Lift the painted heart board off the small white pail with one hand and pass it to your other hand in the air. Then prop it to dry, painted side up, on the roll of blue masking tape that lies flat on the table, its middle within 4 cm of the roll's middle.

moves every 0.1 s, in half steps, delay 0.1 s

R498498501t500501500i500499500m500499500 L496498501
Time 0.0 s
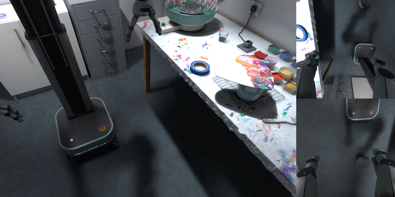C547 R359638349500600500590501544126t500425646i512574647m488574647e324581421 L493599440500600500410500456126t500575645i512426647m488426647e498516516

R503498501501504497500t500509500i500491500m500491500 L500500500499498498500
R508496499502510495500t500512500i500488500m500488500 L504502499497498497500
R516494498505522492500t500511500i500489500m500489500 L511508496494494496500
R529492497510534486500t500508499i500490499m500490499 L520516490493490492500
R537490497513542482500t500506500i500489500m500489500 L525522486490488491500
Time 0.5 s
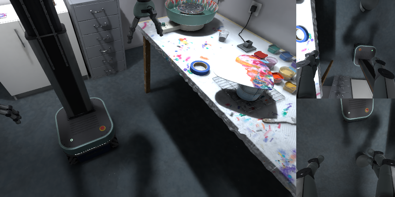C547 R363637349506600503595493529103t500439646i512559647m488559647e325581418 L496601439503600496412501452126t500575645i512426647m488426647e496522518

R537490497514546482500t500506500i500489500m500489500 L527522486489488489500
R539490496517548483500t500506500i500495500m500495500 L528522485489488487500
R537492497520546484500t500507500i500496500m500496500 L526524484489486487500
R537490497520546484500t500504500i500500499m500500499 L526524484489486489500
R537490497522546485500t500503501i500493500m500493500 L528522485489488489500
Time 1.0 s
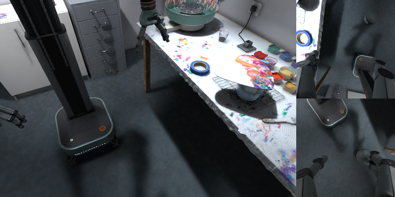C547 R375635348525596513596477484085t500448646i512549647m488549647e325579412 L504608434514598488419504442126t500575645i512426647m488426647e488537519

R539490496525544486500t500501500i500498500m500498500 L528522485489488487500
R537490497525544488500i500498500m500498500 L528524483487486488500
R537490497525544488500t500510499i500493500m500493500 L528524485487486488500
R535492497526542490500t500503499i500501500m500501500 L527522486489488489500
R535492497529542491500 L527522486489488489500
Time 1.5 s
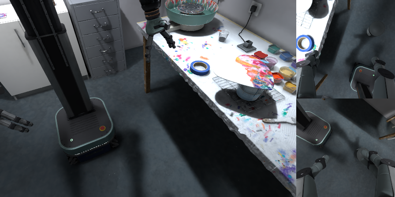C547 R386632347542588521577477441072t500454646i512543647m488543647e327578407 L513615429526594480427505432126t500575645i512426647m488426647e481549518

R535490497529542491500t500497500 L526524484489486487500
R535490497531542492500 L526524484489486487500
R535492497533542492500 L528524483489488489500
R533492498534540493500 L528524485489488489500
R533490498532538494500 L527524486489488487500
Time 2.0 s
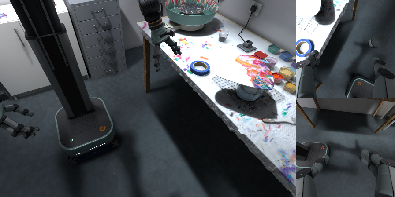C547 R397630346557578526547496412079t500451645i512547647m488547647e330576402 L521622424538589475437505423126t500575645i512426647m488426647e473559514

R536492499535538495500 L528522483487486488500
R533492498536536495500 L528522483488486490500
R533492498536536495500 L528524483489486489500
R533492498537536497500 L528524483489488487500
R535490497539534496500 L528522483489488487500
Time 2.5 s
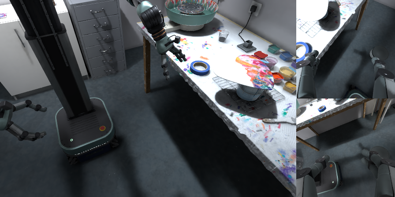C547 R407628345570566529515527405079t500451645i512547647m488547647e333574399 L530629419550581471447502415126t500575645i512426647m488426647e466567507

R533492498539534496500 L527522486489486489500
R533492498542534497500 L528524485489486489500
R532492499542532497500 L528524485489488487500
R533492498542530497500 L528524483489488487500
R534492500542530497500 L526522484489486489500
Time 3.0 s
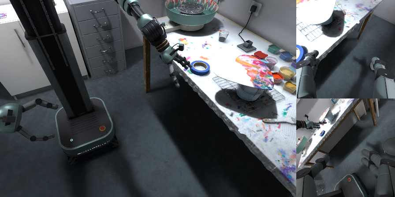C547 R416626345579553529490558419079t500451645i512547647m488547647e336572396 L538635415561573470457499410126t500575645i512426647m488426647e462571499

R530492499540526498500 L524520484490488491500
R527492498536524499500 L521518488490490491500
R519492499527518498500 L514510492493494494500
R511496502516512498500 L505506496497496497500
R505496502508506499500 L502502499
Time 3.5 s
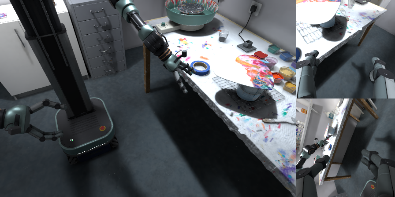C547 R425625344586543527476581446079t500451645i512547647m488547647e340570394 L544641411569566470465494407126t500575645i512426647m488426647e460574489

hold
L498496501499500498500
R498498501500500500500
hold
hold
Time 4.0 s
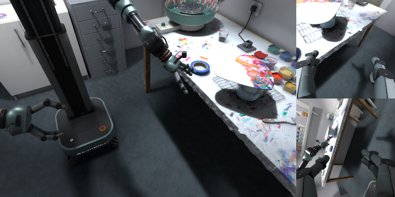C547 R425625344587543527476582448079t500451645i512547647m488547647e340570394 L544641411569566470465494406126t500575645i512426647m488426647e459574489

hold
hold
R495496504 L497494503
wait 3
R498496501
hold
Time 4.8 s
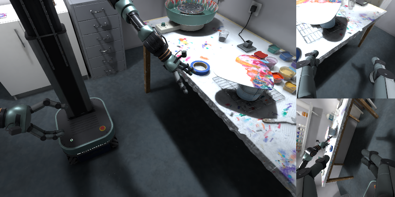C547 R425624344587543527476582447079t500451645i512547647m488547647e340570395 L544640411569566470465494406126t500575645i512426647m488426647e459574490

L498496501
Re499512503 Le503510503
hold
Re498522505 Le505516507
Re498526505 Le505518509
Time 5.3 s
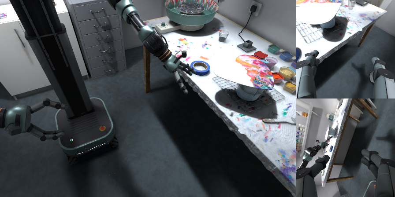C547 R425624344587543526476582447079t500451645i512547647m488547647e339573396 L544640411569566470465494406126t500575645i512426647m488426647e460576491

R497498503e496530506 Le505522509
Re498530505 Le507522508
Re498532505 Le508524510
Re498534505 L498494501e509526512
R498496501e499536503 Le511528511
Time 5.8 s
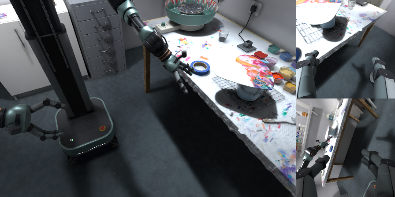C547 R425624344586543527476582448079t500451645i512547647m488547647e338582398 L544640411569566470465494406126t500575645i512426647m488426647e462582494

Re499540503 Le511530511
Re499540503 Le512530510
Re499540503 Le514530510
Re500542500 Le515530511
Re500540500 Le516530509
